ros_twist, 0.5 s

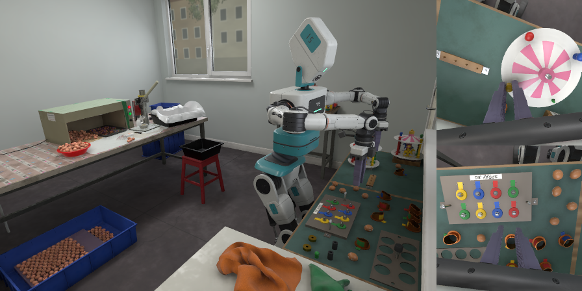R 440 -231 912, 0 0 -100, 8 100 0, 26. L 380 287 897, 1 0 -100, -57 82 0, 14. Base. Camera 705 -1366 1448, -65 69 -33, 74 67 -4

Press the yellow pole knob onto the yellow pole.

right_twist: {linear: {x: 0.000, y: -0.010, z: -0.002}, angular: {x: 0.00, y: 0.00, z: -0.03}}
right_gripper: {position: 0.026}
left_twist: {linear: {x: 0.000, y: 0.000, z: 0.014}, angular: {x: 0.00, y: 0.00, z: 0.00}}
left_gripper: {position: 0.000}
cmd_vel: {linear: {x: 0.000, y: 0.000}, angular: {z: 0.000}}
